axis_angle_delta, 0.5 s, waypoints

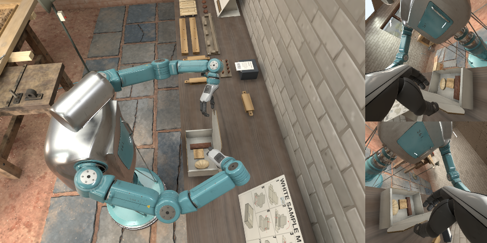R 556 -140 1073, 18 30 -94, -59 79 14, 48, tips 15 15 124, 21 78 126, 4 78 125. L 561 136 1072, 16 -31 -94, 63 76 -14, 48, tips 15 -15 125, 21 -78 125, 4 -78 126. Base. Camera 419 -565 2058, 0 55 -83, 99 -9 -6

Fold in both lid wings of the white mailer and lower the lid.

right position: 0.9 0.5 -0.5; gripper: 4.7; thumb: 0.0 0.0 0.0; index: 0.0 0.0 0.0; middle: 0.0 0.0 0.0
left position: 1.4 -0.6 -0.4; rotation: 0.24 -0.12 -0.96 1.5; gripper: 4.7; thumb: 0.0 0.0 0.0; index: 0.0 0.0 0.0; middle: 0.0 0.0 0.0
base: 0.0 0.0 0.0
